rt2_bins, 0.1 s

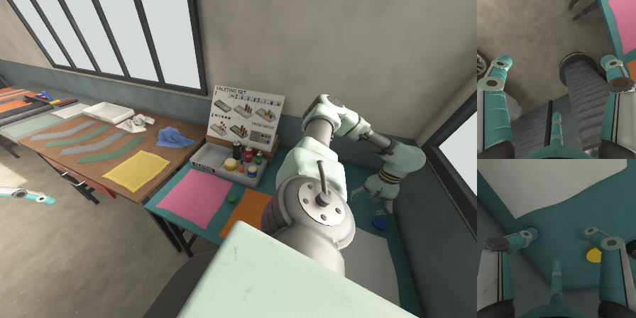R -204 -636 108, -7 -1 -100, 68 -73 -4, 66, tips 0 -41 147, 35 21 147, -35 21 147. L 550 46 347, 0 0 -100, 0 -100 0, 142, tips 0 82 147, 71 -41 147, -71 -41 147. Base. Head -60 42. Camera 66 -76 664, 37 -64 -67, -87 -50 0

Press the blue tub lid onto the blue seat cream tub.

0 115 126 120 128 128 128 137 128 128 128 128 128 128 128 128 128 128 128 128 128 128 128 0 128 128 128 128 128 128 128 128 128 128 128 128 128 128
